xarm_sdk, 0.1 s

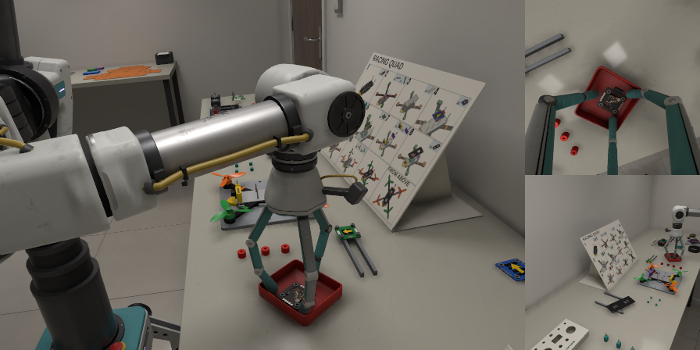R 538 -405 19, -4 -3 -100, -80 -60 5, 56, tips 0 -35 199, 30 18 199, -29 17 199. Base. Camera 468 -860 428, 7 90 -42, 99 -11 -8
arm.set_servo_cartesian([538.1, -404.9, 18.8, 177.3, -0.3, -53.2])
arm.set_gripper_position(273)
arm.move_thumb(0.0, -34.8, 199.3)
arm.move_index(29.7, 17.7, 199.3)
arm.move_middle(-29.5, 17.0, 199.2)
base.move(0.0, 0.0, 0.0)

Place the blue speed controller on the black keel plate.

arm.set_servo_cartesian([540.8, -405.0, 32.2, 176.6, -0.4, -50.7])
arm.set_gripper_position(242)
arm.move_thumb(0.0, -29.8, 199.3)
arm.move_index(25.7, 14.7, 199.3)
arm.move_middle(-25.5, 14.1, 199.2)
base.move(0.0, 0.1, 0.0)
